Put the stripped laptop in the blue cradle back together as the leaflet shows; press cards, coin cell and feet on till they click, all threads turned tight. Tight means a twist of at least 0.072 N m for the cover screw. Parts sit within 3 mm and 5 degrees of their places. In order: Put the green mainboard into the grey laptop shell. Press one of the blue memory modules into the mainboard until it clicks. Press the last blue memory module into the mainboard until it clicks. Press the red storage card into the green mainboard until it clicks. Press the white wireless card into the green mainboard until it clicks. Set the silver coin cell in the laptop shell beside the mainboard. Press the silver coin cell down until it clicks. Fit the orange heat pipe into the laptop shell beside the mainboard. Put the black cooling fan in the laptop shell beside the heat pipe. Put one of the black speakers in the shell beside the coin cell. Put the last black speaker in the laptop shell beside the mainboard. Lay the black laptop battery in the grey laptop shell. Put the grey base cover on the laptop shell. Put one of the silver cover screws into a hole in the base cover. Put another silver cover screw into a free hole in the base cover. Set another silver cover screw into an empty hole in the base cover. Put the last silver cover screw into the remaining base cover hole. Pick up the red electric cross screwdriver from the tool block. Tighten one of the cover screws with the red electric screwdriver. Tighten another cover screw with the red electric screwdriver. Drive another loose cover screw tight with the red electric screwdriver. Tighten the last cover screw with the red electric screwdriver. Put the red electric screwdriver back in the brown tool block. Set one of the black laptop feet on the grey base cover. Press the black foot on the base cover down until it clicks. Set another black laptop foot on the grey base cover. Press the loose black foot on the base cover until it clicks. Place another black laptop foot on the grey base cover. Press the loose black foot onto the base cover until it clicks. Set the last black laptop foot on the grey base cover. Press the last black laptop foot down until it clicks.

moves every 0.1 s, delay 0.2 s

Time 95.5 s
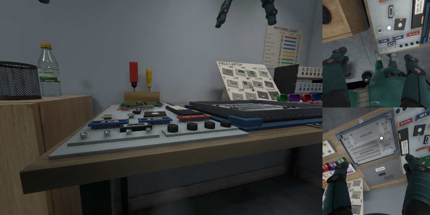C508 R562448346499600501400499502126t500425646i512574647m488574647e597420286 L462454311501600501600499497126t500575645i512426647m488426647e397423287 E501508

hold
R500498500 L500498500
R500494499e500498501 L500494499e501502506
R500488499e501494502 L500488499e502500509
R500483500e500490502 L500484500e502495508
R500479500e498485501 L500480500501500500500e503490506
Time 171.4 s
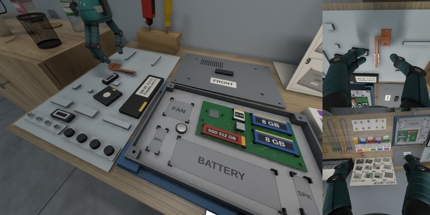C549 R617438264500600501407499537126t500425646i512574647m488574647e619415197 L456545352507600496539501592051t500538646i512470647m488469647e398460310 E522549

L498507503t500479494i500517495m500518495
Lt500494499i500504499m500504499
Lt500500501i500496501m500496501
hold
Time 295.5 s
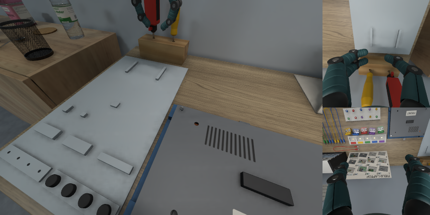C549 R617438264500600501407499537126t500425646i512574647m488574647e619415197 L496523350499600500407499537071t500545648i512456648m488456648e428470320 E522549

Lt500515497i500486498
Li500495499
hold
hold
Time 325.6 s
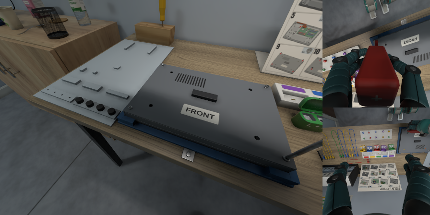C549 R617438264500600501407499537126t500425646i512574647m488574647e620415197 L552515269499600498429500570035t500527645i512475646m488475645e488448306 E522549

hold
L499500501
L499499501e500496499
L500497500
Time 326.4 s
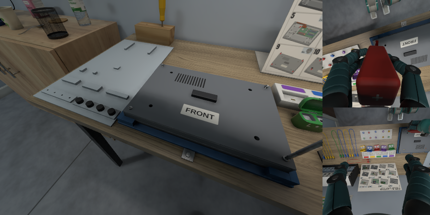C549 R617438264500600501407499537126t500425646i512574647m488574647e619415197 L552514268499600498425500566035t500527645i512475646m488475645e488440304 E522549

L501489501
L503480506
L509478521500501500500
L515483537
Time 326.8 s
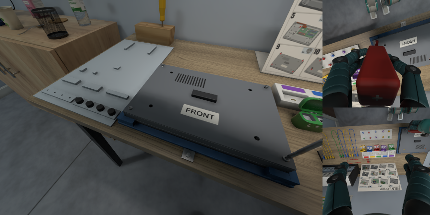C549 R617438264500600501407499537126t500425646i512574647m488574647e619415197 L552511269499600498425500566035t500527645i512475646m488475645e488437304 E522549

L520490549500502500500
L522496555500503500500
L522499556
L522500555501502500500
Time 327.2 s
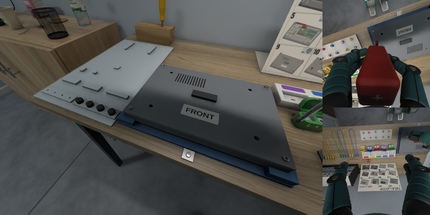C549 R617438264500600501407499537126t500425646i512574647m488574647e619415197 L558505283498600498426500568035t500527645i512475646m488475645e487438304 E522549

L521504551501502500500
L519508544501502500500
L512512528
L505513512
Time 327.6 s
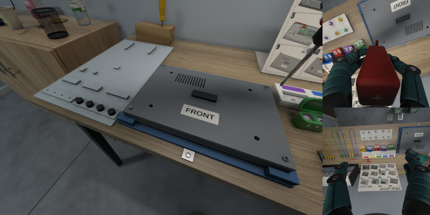C549 R617438264500600501407499537126t500425646i512574647m488574647e619415197 L567506309498600497429500570035t500527645i512475646m488475645e497446298 E522549

L501508504
hold
L501499500
hold
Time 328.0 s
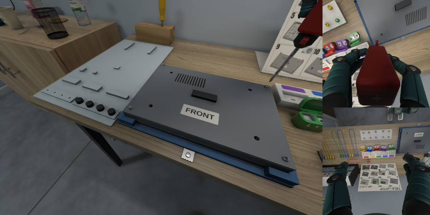C549 R617438264500600501407499537126t500425646i512574647m488574647e619415197 L569510315498600498429500571035t500527645i512475646m488475645e499449296 E522549

hold
hold
hold
L501504499500501499500
L501508499
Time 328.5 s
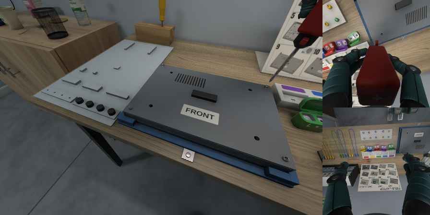C549 R617438264500600501407499537126t500425646i512574647m488574647e619415197 L570510315498600498429499571035t500527645i512475646m488475645e499449296 E522549

L501506500
hold
hold
hold
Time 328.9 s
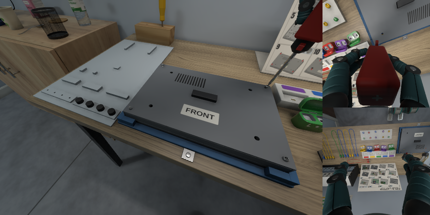C549 R617438264500600501407499537126t500425646i512574647m488574647e619415197 L570513315499600499430500571035t500527645i512475646m488475645e499450296 E522549

L499499500
hold
hold
hold
hold
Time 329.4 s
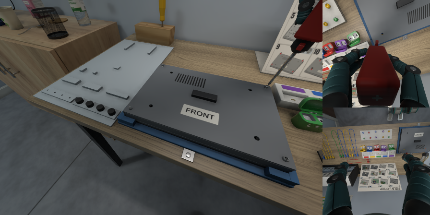C549 R617438264500600501407499537126t500425646i512574647m488574647e619415197 L570513315498600499430500571035t500527645i512475646m488475645e499450297 E522549

L499500500
L499503500
L500504500
L500504500
L500505500
hold
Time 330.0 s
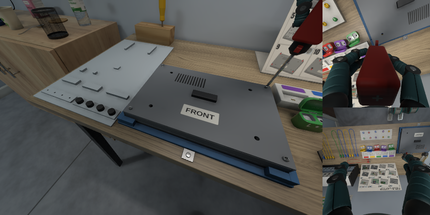C549 R617438264500600501407499537126t500425646i512574647m488574647e619415197 L570514315499600499430500571035t500527645i512475646m488475645e499451297 E522549

hold
hold
hold
L500504499
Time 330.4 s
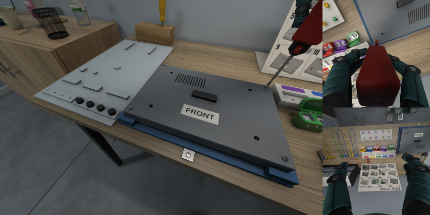C549 R617438264500600501407499537126t500425646i512574647m488574647e619415197 L570514315499600499430500571035t500527645i512475646m488475645e499451297 E522549

L500503499
hold
hold
hold
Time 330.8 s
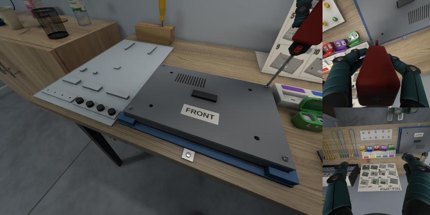C549 R617438264500600501407499537126t500425646i512574647m488574647e619415197 L570514315499600499430500571035t500527645i512475646m488475645e499451297 E522549

hold
L500504500
hold
hold
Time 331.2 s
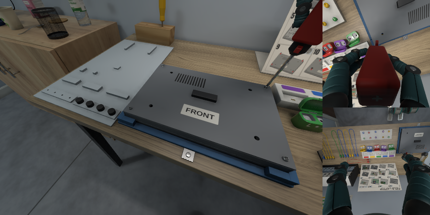C549 R617438264500600501407499537126t500425646i512574647m488574647e619415197 L570514315499600499430500571035t500527645i512475646m488475645e499451297 E522549

hold
hold
hold
hold
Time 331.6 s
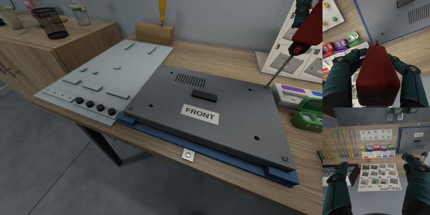C549 R617438264500600501407499537126t500425646i512574647m488574647e619415197 L570514315499600499430500571035t500527645i512475646m488475645e499451297 E522549

hold
hold
hold
hold
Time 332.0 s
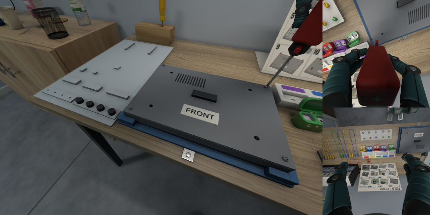C549 R617438264500600501407499537126t500425646i512574647m488574647e619415197 L570514315499600499430500571035t500527645i512475646m488475645e499451297 E522549

L499504500
hold
L500504500
hold
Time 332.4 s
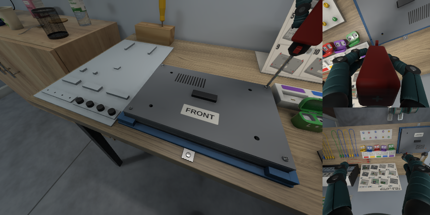C549 R617438264500600501407499537126t500425646i512574647m488574647e619415197 L570514315499600499430500571035t500527645i512475646m488475645e499451297 E522549

hold
hold
hold
hold
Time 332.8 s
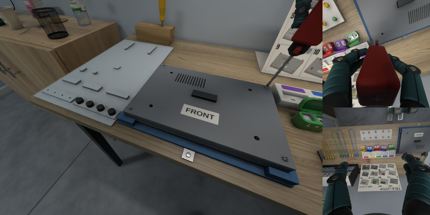C549 R617438264500600501407499537126t500425646i512574647m488574647e619415197 L570514315499600499430500571035t500527645i512475646m488475645e499451297 E522549

hold
hold
L500504499
hold
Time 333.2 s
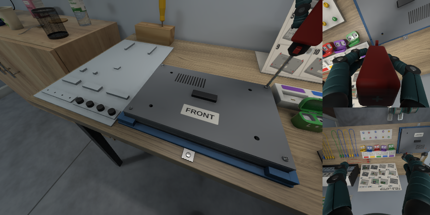C549 R617438264500600501407499537126t500425646i512574647m488574647e619415197 L570514315499600499430500571035t500527645i512475646m488475645e499451297 E522549

hold
hold
hold
hold
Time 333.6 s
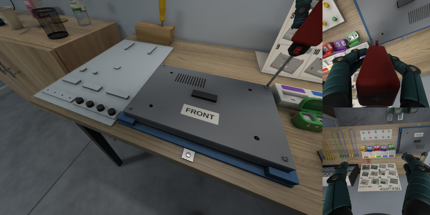C549 R617438264500600501407499537126t500425646i512574647m488574647e619415197 L570514315499600499430500571035t500527645i512475646m488475645e499451297 E522549

L499504500
hold
L500504500
hold
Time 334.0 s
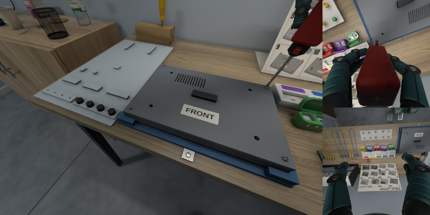C549 R617438264500600501407499537126t500425646i512574647m488574647e619415197 L570514315499600499430500571035t500527645i512475646m488475645e499451297 E522549

hold
hold
hold
hold
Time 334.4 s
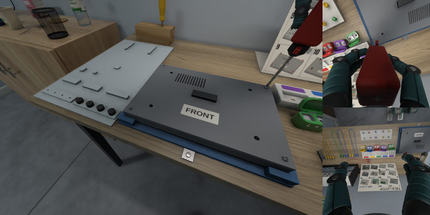C549 R617438264500600501407499537126t500425646i512574647m488574647e619415197 L570514315499600499430500571035t500527645i512475646m488475645e499451297 E522549

hold
hold
hold
L500504500
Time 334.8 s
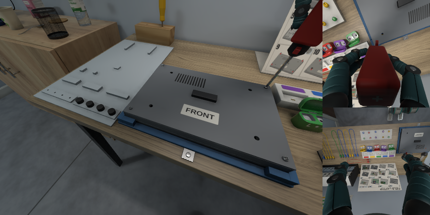C549 R617438264500600501407499537126t500425646i512574647m488574647e619415197 L570515315499600499430500571035t500527645i512475646m488475645e499451297 E522549

hold
hold
L499504499
hold
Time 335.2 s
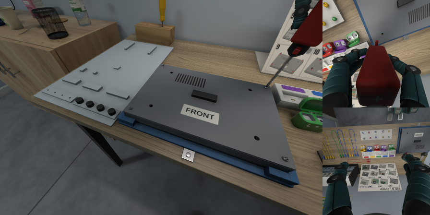C549 R617438264500600501407499537126t500425646i512574647m488574647e619415197 L570515315499600499430500571035t500527645i512475646m488475645e499451297 E522549

hold
L500504500
hold
hold
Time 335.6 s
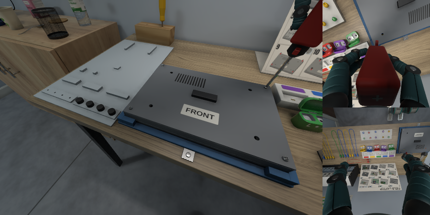C549 R617438264500600501407499537126t500425646i512574647m488574647e619415197 L570515315499600499430500571035t500527645i512475646m488475645e499451297 E522549

hold
hold
hold
hold
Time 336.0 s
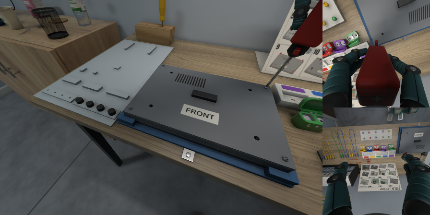C549 R617438264500600501407499537126t500425646i512574647m488574647e619415197 L570515315499600499429500571035t500527645i512475646m488475645e499451297 E522549

hold
hold
hold
hold
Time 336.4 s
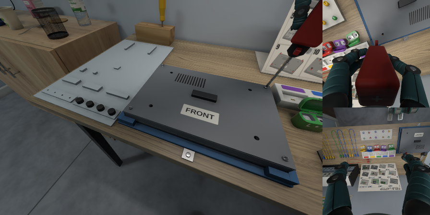C549 R617438264500600501407499537126t500425646i512574647m488574647e619415197 L570515315499600499429500570035t500527645i512475646m488475645e499451297 E522549

hold
hold
hold
hold
hold
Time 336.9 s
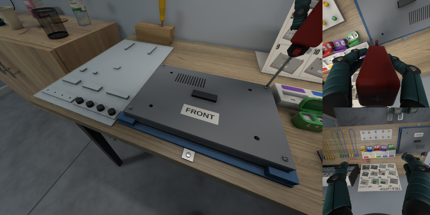C549 R617438264500600501407499537126t500425646i512574647m488574647e619415197 L570515315499600499429500570035t500527645i512475646m488475645e499451297 E522549

hold
hold
hold
hold
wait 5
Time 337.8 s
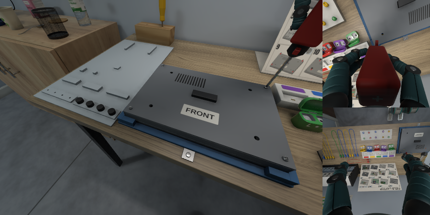C549 R617438264500600501407499537126t500425646i512574647m488574647e619415197 L570515315499600499429500571035t500527645i512475646m488475645e499451297 E522549

hold
hold
hold
hold
hold
